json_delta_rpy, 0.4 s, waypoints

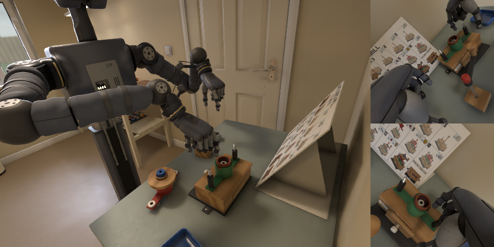R 565 54 160, -2 4 -100, 94 33 0, 48, tips 15 4 124, 15 90 125, 6 43 74, -10 40 66, -21 39 59. L 433 275 208, 1 -5 -100, -96 28 -3, 47, tips 15 -4 124, 15 -89 125, 6 -44 74, -10 -40 66, -21 -39 59. Camera 884 -278 483, -68 59 -43, 70 70 -13

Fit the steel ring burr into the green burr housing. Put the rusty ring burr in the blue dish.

{"right": {"position": {"x": 46.4, "y": 40.1, "z": -7.8}, "rotation": {"roll": -2.4, "pitch": -1.0, "yaw": -0.5}, "thumb": {"thumb_x": 0.1, "thumb_y": 0.4, "thumb_z": -0.2}, "index": {"index_x": 0.0, "index_y": 0.0, "index_z": -0.3}, "middle": {"middle_x": 0.5, "middle_y": 0.0, "middle_z": 0.0}, "ring": {"ring_x": 0.0, "ring_y": -0.1, "ring_z": 0.1}, "little": {"little_x": 0.5, "little_y": 0.1, "little_z": -0.3}}, "left": {"position": {"x": -32.1, "y": 55.9, "z": -70.2}, "rotation": {"roll": 3.1, "pitch": 0.5, "yaw": -8.4}, "thumb": {"thumb_x": 0.0, "thumb_y": -0.8, "thumb_z": 0.0}, "index": {"index_x": 0.0, "index_y": 0.1, "index_z": -0.1}, "middle": {"middle_x": 0.0, "middle_y": 0.0, "middle_z": 0.1}, "ring": {"ring_x": 0.0, "ring_y": 0.0, "ring_z": 0.1}, "little": {"little_x": 0.2, "little_y": 0.0, "little_z": -0.2}}}
